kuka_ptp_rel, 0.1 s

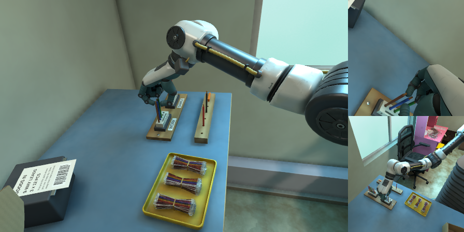R joints 34 17 72 33 -67 -27, 617 -320 82, 10 2 -100, 93 35 10, 5, tips 17 33 106, 18 61 108, 6 44 67, -10 40 66, -22 40 59. Torso joints 404. Camera 259 66 415, 50 -64 -58, -82 -56 -10

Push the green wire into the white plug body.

SET_middle({middle_x 0.2, middle_y 0.1, middle_z 2.0})
